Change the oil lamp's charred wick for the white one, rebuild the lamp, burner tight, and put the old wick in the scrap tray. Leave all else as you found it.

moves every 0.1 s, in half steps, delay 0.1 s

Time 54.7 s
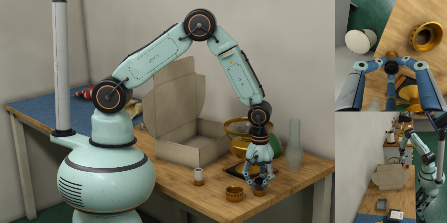C518 R569693628500600500441500581027t500480647i518511646m480511646e524558642

R500502500t500495500i504502500m496503500
Rt500492500i506504500m494503500
Rt500494500i504503500m497502500
Rt500497500
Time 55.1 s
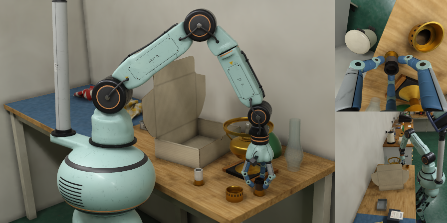C518 R569694628500600500441500581039t500473647i523514647m476514647e524558642

hold
hold
R500482500
R500458500
R500434500
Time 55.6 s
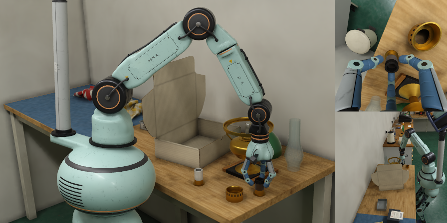C518 R569691628500600500441500581041t500471647i525515647m475515647e523557642

R500414500
R497406500
R490402500m499500500
R468414499502502501500
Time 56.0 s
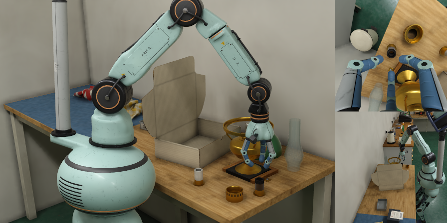C518 R568672628500600500441500581041t500471647i525515647m475515647e514546643

R444432496500502503500t500498500i501500500
R421468497499502504500
R408500498500504507500t500498500i502501500m498501500
R404516507500504507500
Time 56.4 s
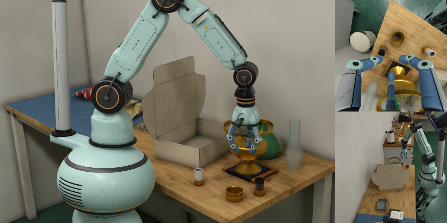C518 R554660627499600500442499582043t500470647i525515647m475515647e500535645

R407520519500504507500t500498500i502501500m498501500
R410522539500504507500
R420522553498504506500t500498500i502501500m498501500
R430522566498504506500
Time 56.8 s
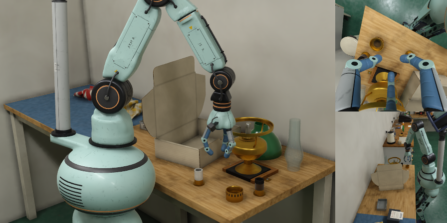C518 R534665634494600499445497584048t500468647i527516647m473516647e492530647

R439522574501502506500t500499500i502501500
R446528572501502506500t500499500
R454534563501504506500
R472536539
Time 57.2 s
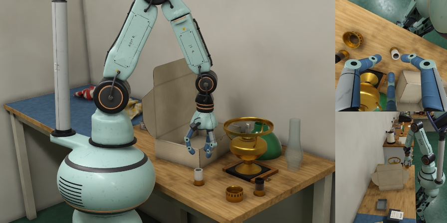C518 R521670649490600498447496585051t500466647i529517647m471517647e490529654

R489536515
R500522503
hold
hold
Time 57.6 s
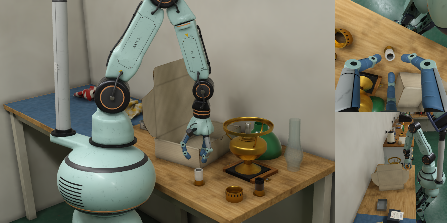C518 R518676652489599499448495585051t500466647i529517647m471517647e495532657

hold
R500514500
R500530500t500501500i499500500
R502546501
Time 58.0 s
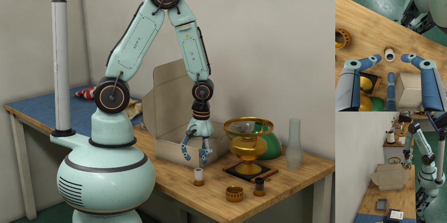C518 R518678652489599499448495585051t500466647i529517647m471517647e497533657

R500556503
R499552502
R500538500
R500530500
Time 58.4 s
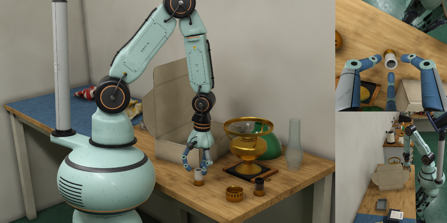C518 R518689653489599499448495585050t500467647i529517647m471517647e508541658

R500522500
R500512500
hold
hold
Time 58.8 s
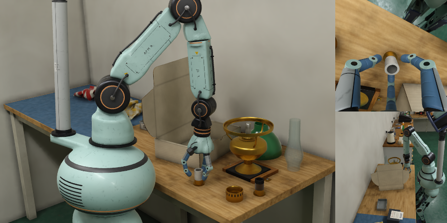C518 R518693653489599499448495585050t500467647i529517647m471517647e512545659

Rt500506500i495497500m505497500
Rt500512500i490494500m511494500
Rt500512500i490494500
Rt500512500i489493500m511494500
Rt500503499i496498499m504498499
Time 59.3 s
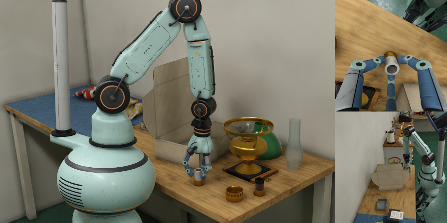C518 R518693653489599499448495585031t500478647i521512647m479512647e512545659

Rt500505497i493496496m507496496
Rt500508495i489494493m511493493
hold
Ri491494495m510494495
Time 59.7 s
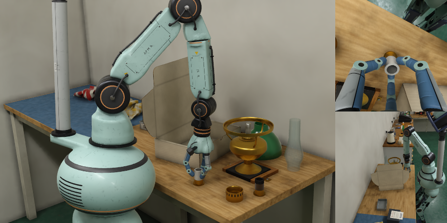C518 R518693653489599499448495585025t500480646i518511646m482510646e512545659

hold
Ri491495496
hold
hold
R500482500
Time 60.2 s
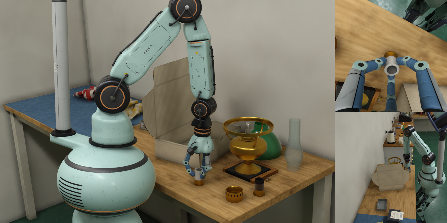C518 R518693653489599499448495585025t500480646i518510646m482510646e512545659

R500460500
R500436500
R500416500
R506404502
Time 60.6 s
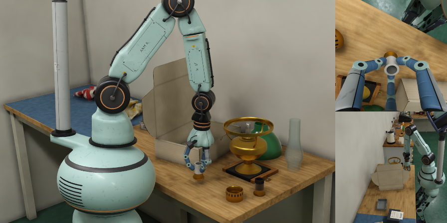C518 R518685653489599499448495585025t500480646i518511646m482510646e504538658

R515400506500496500500
R529402511500486500500
R542406518500476500500
R554410521500470500500
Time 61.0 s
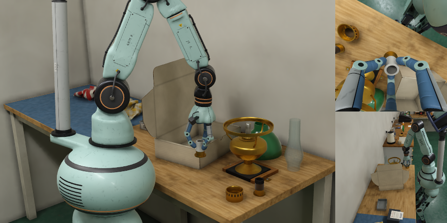C518 R522663654490600499444496583025t500480646i518511646m482510646e483526657

R560416523500470500500
R569424528500470500500
R577434531500468500500
R587448536502468501500
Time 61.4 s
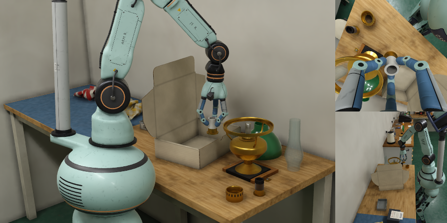C518 R534645659491600496427496568025t500480646i518511646m482510646e476524657

R594462538503470500500
R597476536501472498500
R591486534501472498500
R572504527501478498500
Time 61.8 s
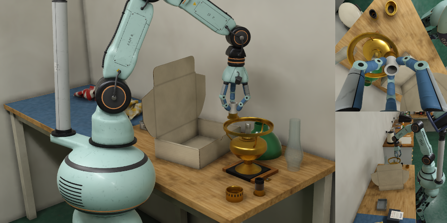C518 R555636666492600495413495549025t500480646i518511646m482510646e486528660

R548520520501486498500
R523530509
R508532503
R500520500i492494496
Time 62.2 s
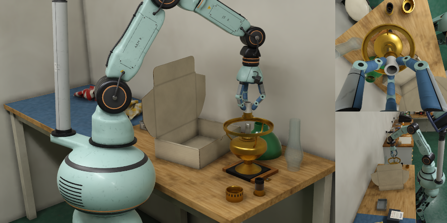C518 R566639671493600495408495539025t500480646i518511646m482510646e496534662

R497508500
hold
hold
hold
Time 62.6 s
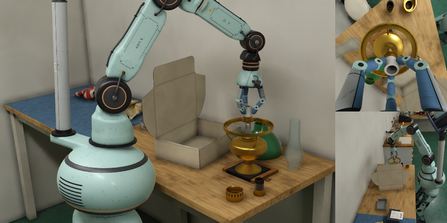C518 R566642671493600495408496539025t500480646i518510646m482510646e497534663

R501504498
R501508498
R500510500
R500510500
R500510500
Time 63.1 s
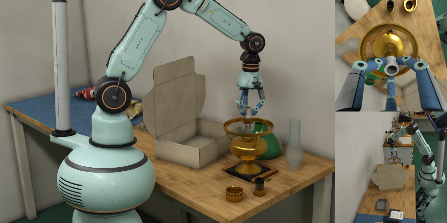C518 R566643671493600495408496539025t500480646i518510646m482510646e498535663

R500510500
hold
R500502500
hold
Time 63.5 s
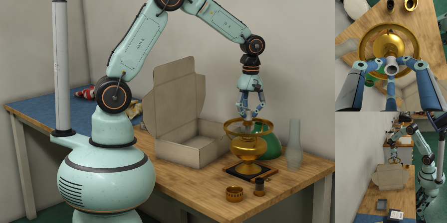C518 R566645671493600495408496539025t500480646i518510646m482510646e499535663

hold
R500516500
R500532500
R500540500
R500540500
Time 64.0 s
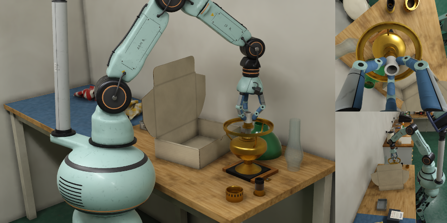C518 R566649671493600495408496539025t500480646i518510646m482510646e500536663

R500530500
R500520500
hold
R500502500
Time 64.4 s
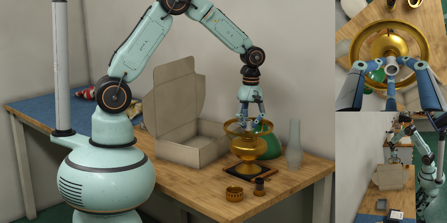C518 R566656671493600495408496539025t500480646i518510646m482510646e504539664

hold
hold
Rt500504499i496498499m505497498
Rt500501500i499500500m501500500
Rt500498500i502501500m498501500
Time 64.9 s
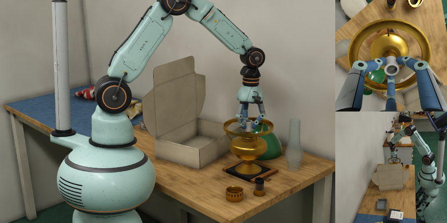C518 R566656671493600495408496539026t500480646i519510646m482510646e504539664

Rt500496500i503502500m496502500
Rt500492500i506503500m494503500
Ri505503500m495503500
hold
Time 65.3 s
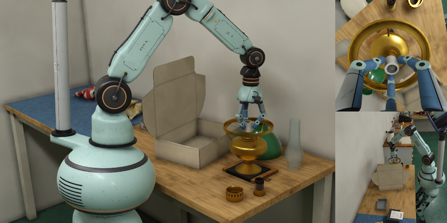C518 R566656671493600495408496539035t500475646i522512646m478513646e504539664

hold
hold
hold
R500482500
R498462496t500499500i501501500m499501500
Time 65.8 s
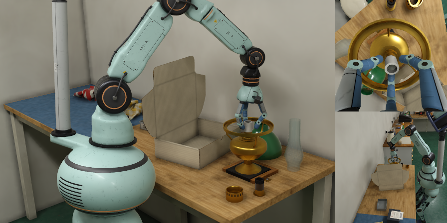C518 R566656671493600495408496539042t500471647i525514646m475514646e504539664

R491448479498504499500
R483448458500508497500t500497500i503502500m497502500
R472470436502514497500
R465500415502520497500t500496500i504502500m496502500
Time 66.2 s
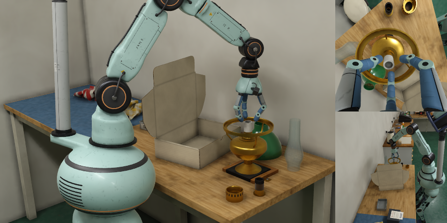C518 R565646666494600495409497542045t500469647i527515646m474515646e497534661

R464514407501522496500
R464516407501522496500t500496500i503502500m496502500
R462516409501520498500
R463520411501520498500t500496500i503502500m497502500
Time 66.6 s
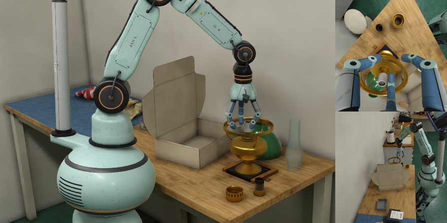C518 R557647647497600498417499556054t500465647i530517646m470518646e491530654

R469542423500522497500
R474566437500522497500t500496500i504502500m497502500
R480582449501522498500
R484588454501522498500t500496500i504502500m496502500
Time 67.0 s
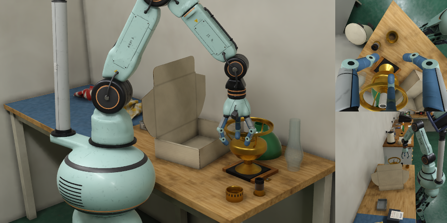C518 R549656630499600499427500568062t500461647i534519646m466519646e493530647

R487588466500520497500
R490584476498518499500t500497500
R494566488498514499500m498501500
R500544497498510499500t500499500i501501500
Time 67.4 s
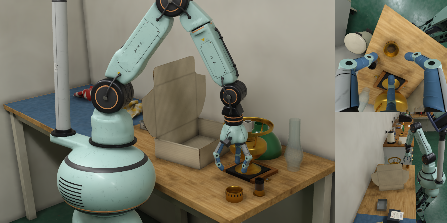C518 R546676622499600500439500579070t500457647i537521646m463521646e505539640

R500520500
R500506500500502500500
hold
hold
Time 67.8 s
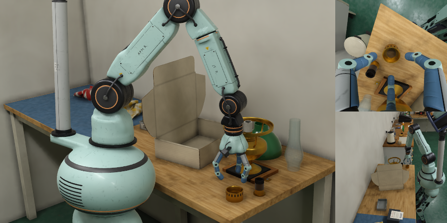C518 R546682621500600500443500582072t500456647i538522646m462522646e510542639

R502520501
R502542501t500501500i499499500m501499500
R502554501m501500500
R500556503
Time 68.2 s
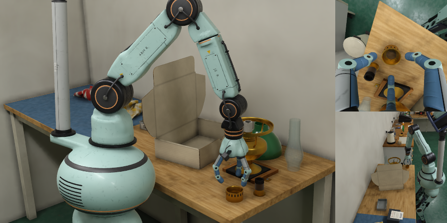C518 R546686622500600500443500582071t500456647i538522646m462522646e513545638

R499546502
R498532499
R500514500
R500504500
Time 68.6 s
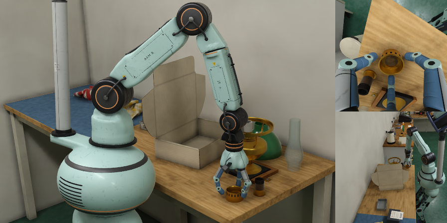C518 R546696622499600500443500582070t500457647i537521646m463522646e519552637

hold
Rt500506500i495497500m505497500
Rt500512500i490494500m510494500
Rt500512500i490494500m510494500
Rt500504500i497498500m503498500
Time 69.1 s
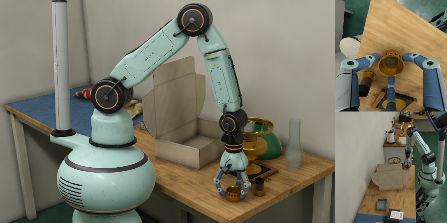C518 R546697622500600500443500582059t500463647i533519646m467519647e520553637

Rt500509497i487493496m512493496
Rt500520492i474485488m525485488
Rt500527487i466480480m533480481
Rt500526488i467481481m533481482
